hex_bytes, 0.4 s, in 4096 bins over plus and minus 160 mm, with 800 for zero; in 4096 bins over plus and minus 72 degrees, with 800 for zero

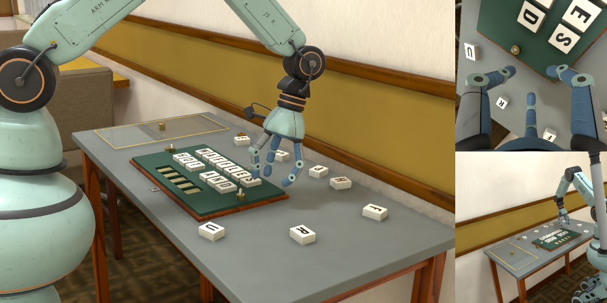R 94 428 1040, -27 95 -16, 82 31 48, 60, tips 0 -38 147, 33 19 147, -33 19 147. Base. Camera 498, 0 34 94, 100 0 0

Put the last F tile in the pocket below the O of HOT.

643A21750802979C72949800800800800800800800800800800800800
